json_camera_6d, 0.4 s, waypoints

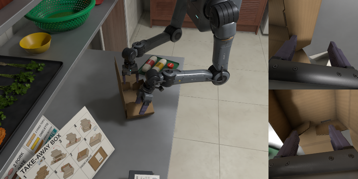R -22 -56 1659, 5 74 67, -99 12 -7, 74. L 32 97 1414, -30 76 57, 22 64 -73, 78. Base. Camera 1155, -5 -74 -67
{"right": {"position": [-0.022, -0.056, 1.659], "rotation": [0.133, 0.659, -0.740, -0.990, 0.123, -0.069], "gripper": 0.074}, "left": {"position": [0.032, 0.097, 1.414], "rotation": [0.927, 0.091, 0.363, 0.224, 0.640, -0.734], "gripper": 0.078}, "base": [0.000, 0.000, 0.000]}

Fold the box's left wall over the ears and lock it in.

{"right": {"position": [-0.018, -0.052, 1.667], "rotation": [0.145, 0.659, -0.738, -0.988, 0.134, -0.074], "gripper": 0.074}, "left": {"position": [0.021, 0.084, 1.453], "rotation": [0.925, 0.094, 0.368, 0.226, 0.643, -0.732], "gripper": 0.088}, "base": [0.000, 0.000, 0.000]}
